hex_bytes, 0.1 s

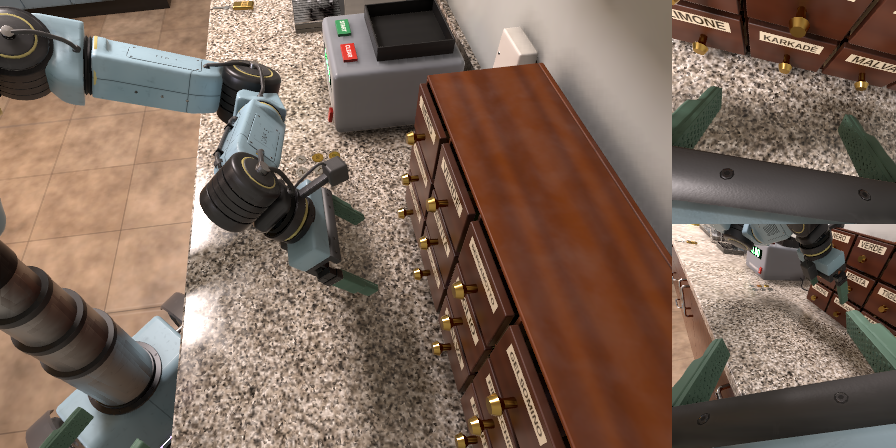R -257 489 93, 44 11 89, 83 -44 -36, 110. L 12 542 346, 66 75 8, 12 0 -99, 110. Camera 671, -3 81 59, 100 4 0

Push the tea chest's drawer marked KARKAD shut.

done
